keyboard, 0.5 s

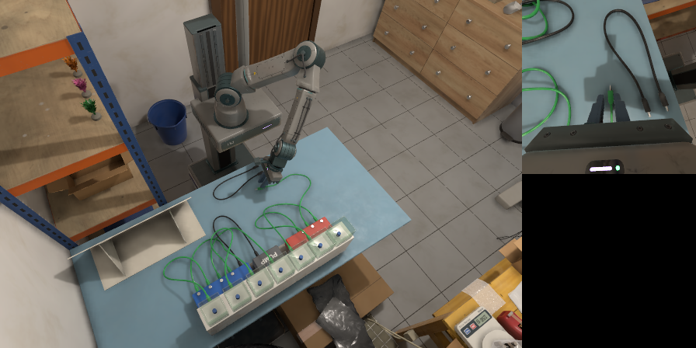R 27 1214 721, -38 92 -13, -32 0 95, 18. Base. Camera 1266, 2 84 53, 100 -2 0

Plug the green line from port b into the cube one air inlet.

> a3 f34 w1 e1 l1
